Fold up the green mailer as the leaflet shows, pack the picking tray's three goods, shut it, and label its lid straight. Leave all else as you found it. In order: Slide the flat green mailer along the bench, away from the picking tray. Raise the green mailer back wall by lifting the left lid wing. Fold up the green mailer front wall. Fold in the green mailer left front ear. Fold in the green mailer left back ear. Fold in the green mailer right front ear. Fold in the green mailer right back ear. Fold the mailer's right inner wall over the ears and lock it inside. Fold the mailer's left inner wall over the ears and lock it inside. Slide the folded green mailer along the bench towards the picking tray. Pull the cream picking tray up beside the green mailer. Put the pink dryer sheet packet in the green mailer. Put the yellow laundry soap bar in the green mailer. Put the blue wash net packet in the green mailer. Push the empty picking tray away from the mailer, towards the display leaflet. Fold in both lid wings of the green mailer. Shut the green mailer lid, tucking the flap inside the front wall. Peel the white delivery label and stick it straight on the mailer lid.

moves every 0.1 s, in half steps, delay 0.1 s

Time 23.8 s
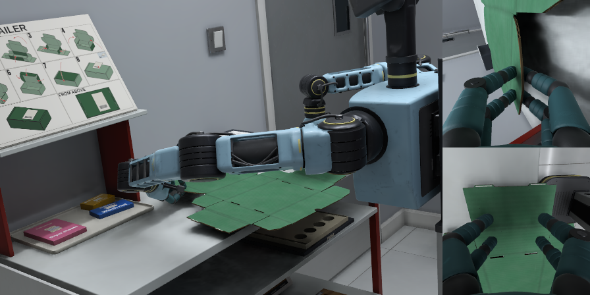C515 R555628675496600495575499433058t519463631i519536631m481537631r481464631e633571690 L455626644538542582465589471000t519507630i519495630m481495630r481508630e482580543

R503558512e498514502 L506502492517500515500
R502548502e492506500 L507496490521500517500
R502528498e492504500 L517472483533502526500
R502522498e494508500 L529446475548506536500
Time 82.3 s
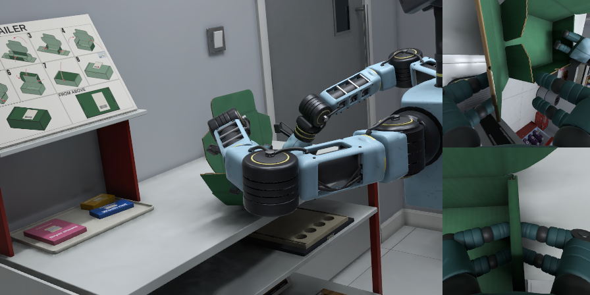C515 R531631662460587529560501580003t519489607i519508605m481509606r481490606e623566674 L512608598523576561546436562043t519529613i519470614m481471613r481529613e510575491

L549482564492500506500e476480577
L521494525e491492528
L480512467504500498500
L446528421508500496500
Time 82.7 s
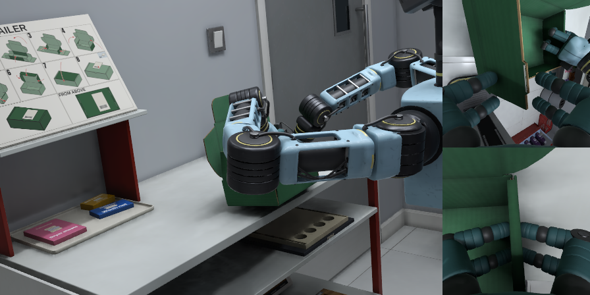C515 R531631662459587529559501581003t519489607i519508605m481509606r481490606e623566674 L519605608521579557548441565042t519529613i519471613m481471613r481529613e507572499

L419534394512496497500
L404532393514492503500
L389524408517484513500
L376516422517476523500
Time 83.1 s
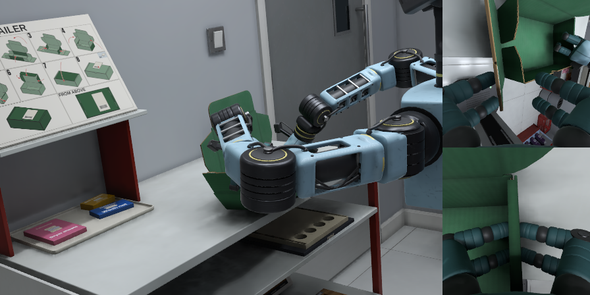C515 R531631662460587530559500580003t519489607i519508605m481509606r481490606e623566674 L504610591519574564545435561042t519529613i519471613m481471613r481529613e516577480

L370514432520472529500
L377524438518470529500
L398556457507480526500
L423584476497488520500
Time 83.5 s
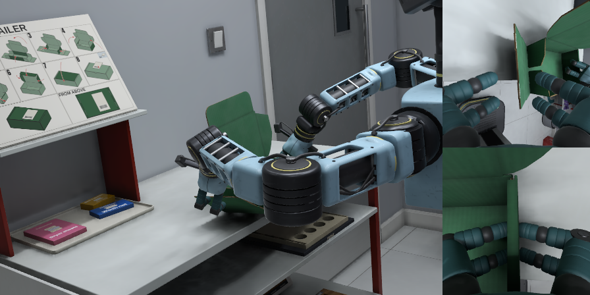C515 R531631662460587530559500580003t519489607i519508605m481509606r481490606e623566674 L482614579497568573546436561042t519529613i519471613m481471613r481529613e522578472

L456572492493496512500
L482542499
hold
hold
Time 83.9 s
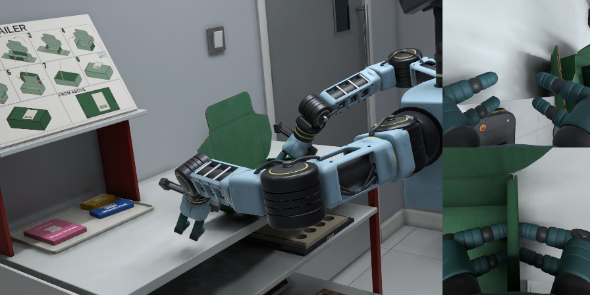C515 R531631662460587530559500580003t519489607i519508605m481509606r481490606e623566674 L473625577491570571548440564042t519529613i519471613m481471613r481529613e521579474

hold
R504504500502500506500
R506510500505500510500
R506514500505500516500
